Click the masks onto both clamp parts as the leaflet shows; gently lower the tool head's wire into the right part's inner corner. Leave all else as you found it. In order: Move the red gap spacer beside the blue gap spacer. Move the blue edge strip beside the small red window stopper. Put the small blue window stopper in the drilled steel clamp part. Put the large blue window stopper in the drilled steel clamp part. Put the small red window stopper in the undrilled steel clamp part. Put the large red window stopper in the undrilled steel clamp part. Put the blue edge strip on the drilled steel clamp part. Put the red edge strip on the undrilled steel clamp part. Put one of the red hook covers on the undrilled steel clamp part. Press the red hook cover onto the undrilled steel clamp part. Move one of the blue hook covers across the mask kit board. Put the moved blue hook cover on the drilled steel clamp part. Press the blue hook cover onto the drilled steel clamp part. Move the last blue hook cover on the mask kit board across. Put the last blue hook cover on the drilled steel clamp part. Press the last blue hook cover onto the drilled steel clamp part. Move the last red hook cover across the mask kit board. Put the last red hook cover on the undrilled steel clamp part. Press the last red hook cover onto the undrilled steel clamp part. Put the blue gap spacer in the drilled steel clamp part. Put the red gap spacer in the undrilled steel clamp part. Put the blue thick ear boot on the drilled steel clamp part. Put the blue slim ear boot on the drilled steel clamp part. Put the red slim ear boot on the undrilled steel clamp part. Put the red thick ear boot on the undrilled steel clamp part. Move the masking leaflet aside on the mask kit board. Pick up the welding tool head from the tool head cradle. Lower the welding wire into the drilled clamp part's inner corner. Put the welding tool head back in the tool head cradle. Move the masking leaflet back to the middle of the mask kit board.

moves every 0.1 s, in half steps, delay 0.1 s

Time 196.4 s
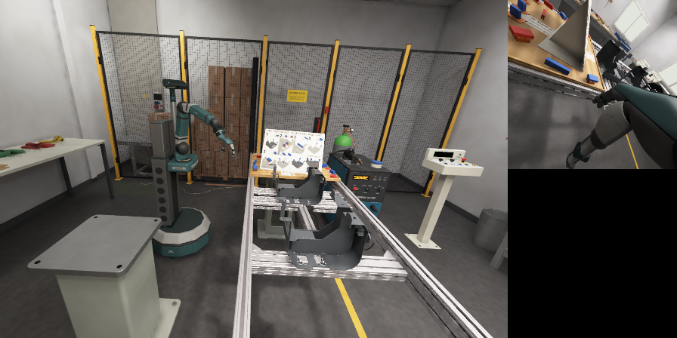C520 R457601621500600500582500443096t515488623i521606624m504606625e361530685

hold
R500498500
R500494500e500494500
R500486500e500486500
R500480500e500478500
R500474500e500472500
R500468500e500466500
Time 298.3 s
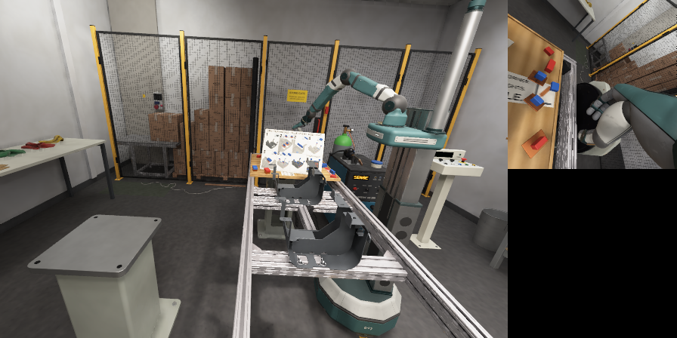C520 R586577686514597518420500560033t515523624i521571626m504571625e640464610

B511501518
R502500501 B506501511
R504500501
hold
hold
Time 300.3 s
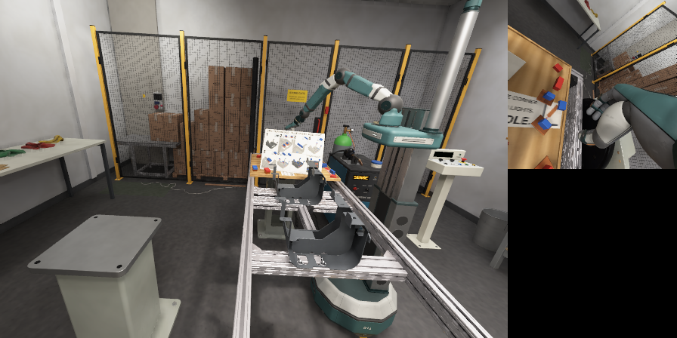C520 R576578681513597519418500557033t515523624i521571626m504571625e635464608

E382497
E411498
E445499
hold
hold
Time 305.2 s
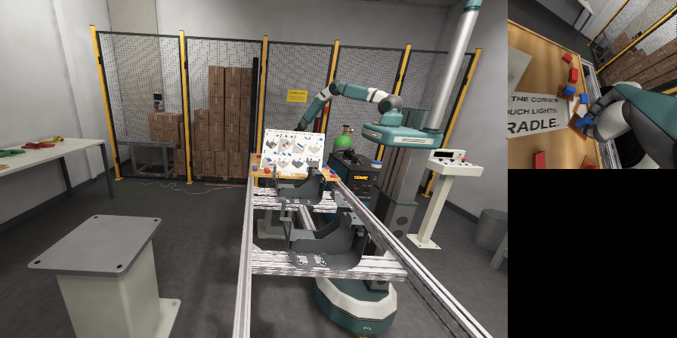C520 R576600676508600500431505573009t515533624i521556626m504558625e631479613

R538462493468548504500
R540462491469550503500
R540464488472550503500
R540462488473550502500
R540462488472550500500
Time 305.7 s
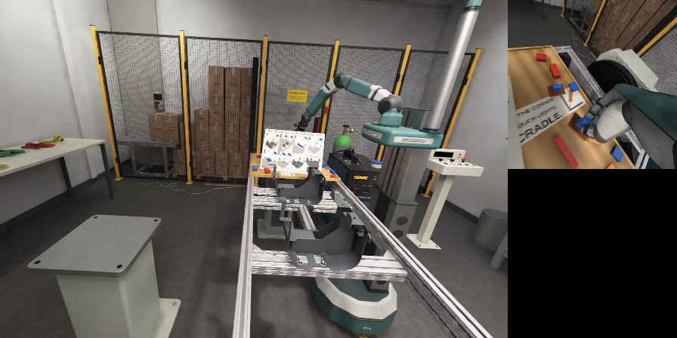C520 R586590672495595471469527591009t515533624i521556626m504558625e637469612

R538464487473552499500
R538464484476552499500
R538462484477552497500
R538462484476552496500
R538462484477552495500
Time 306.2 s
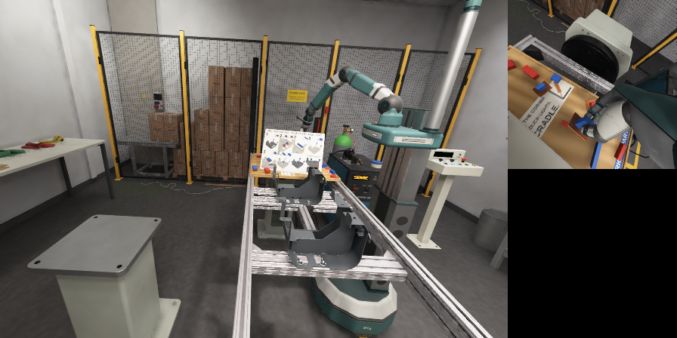C520 R595580667476587456513548587009t515533624i521556626m504558625e642460611

R537464483479552493500
R535462481479552490500
R535462479479552490500
R535462479482552487500
R535460479482552487500
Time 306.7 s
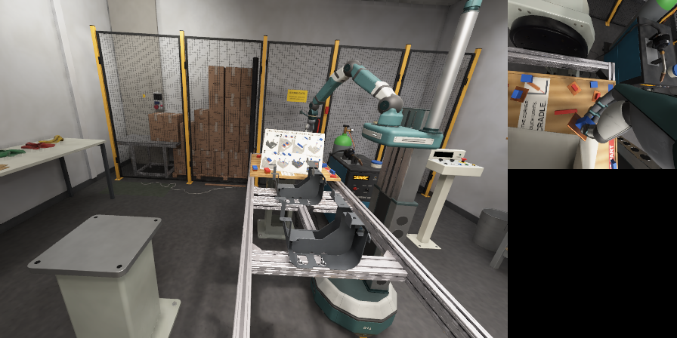C520 R606568662458580457557561555009t515533624i521556626m504558625e648451607

R535460479482552485500
R534460477483552483500
R531460477484552482500
R531458474484552479500
R530458473486550477500
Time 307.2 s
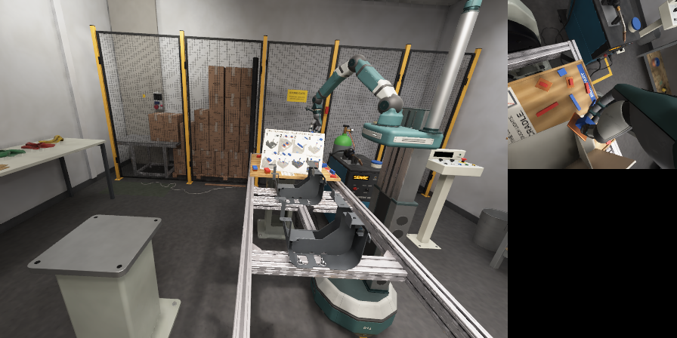C520 R614559657451580467581556515009t515533624i521556626m504558625e651446604

R531458474487550476500
R530460476487548473500
R528458474488548472500
R527458473490548470500
R525458472490546468500
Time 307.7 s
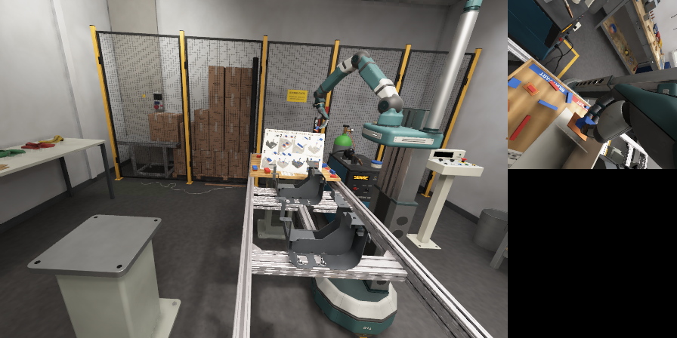C520 R623547649459589481588533465009t515533624i521556626m504558625e654440600

R524458473491544466500
R525458474493542465500
R522462477493538468500
R518470481494530472500
R511482489497520480500
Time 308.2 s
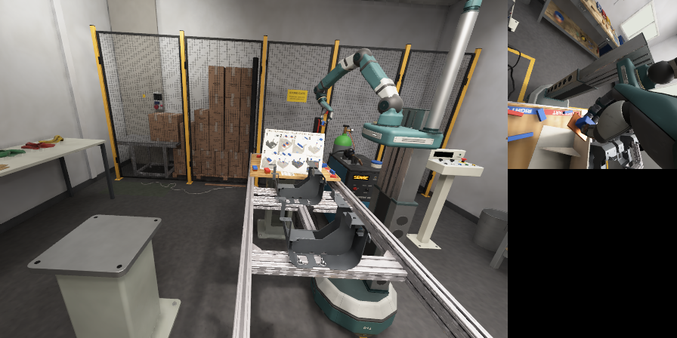C520 R630537643479597487574507434009t515533624i521556626m504558625e655439599

R504492496
hold
hold
hold
B500500506
B500500516
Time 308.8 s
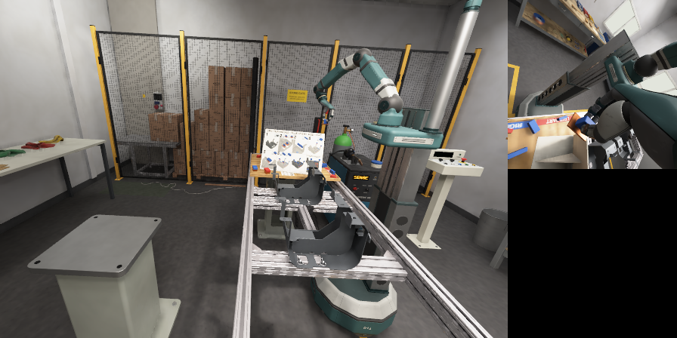C520 R632535642486598487568500427009t515533624i521556626m504558625e654439599

B500500528
R497498497 B500500538
B500500548
B500500557
B500500565
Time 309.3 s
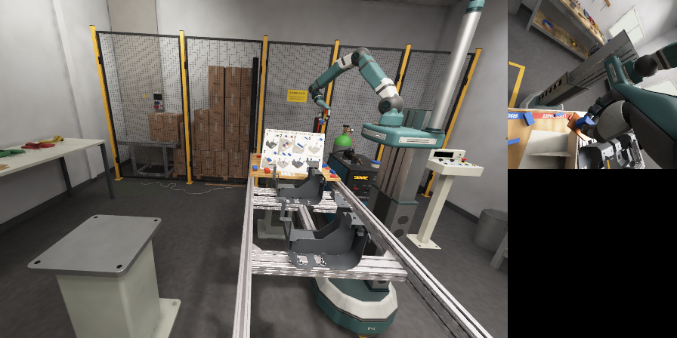C520 R620534632488598485578500437009t515533624i521556626m504558625e647439591

R499500498 B500500571
B500500575
B500500578
B500500579
B500500579
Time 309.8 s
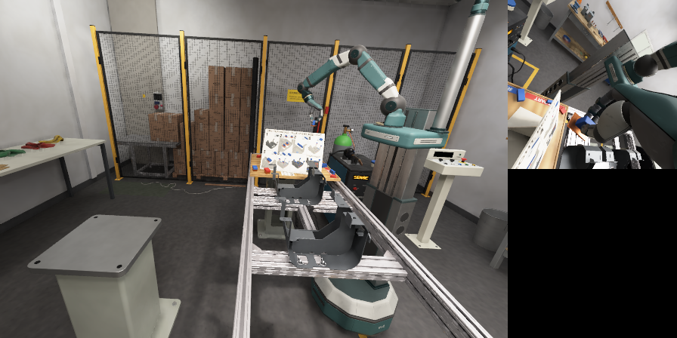C520 R599535607493598483592500461009t515533624i521556626m504558625e637439575

B500500576
B500500572
B500500567
B500500560
B500500552
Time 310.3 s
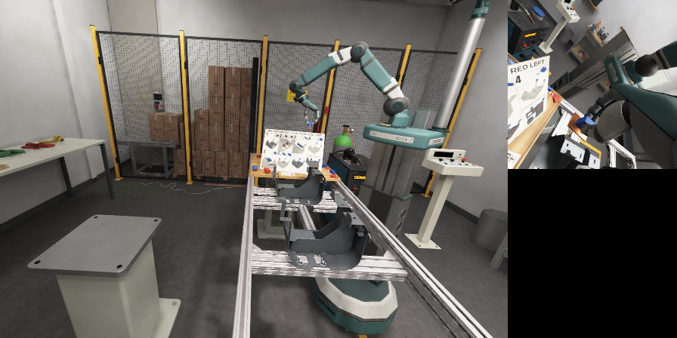C520 R587535579498598481599500487009t515533624i521556626m504558625e631439559

B500500543
B499500532
B499500521
R502498504 B500500510
B508500502
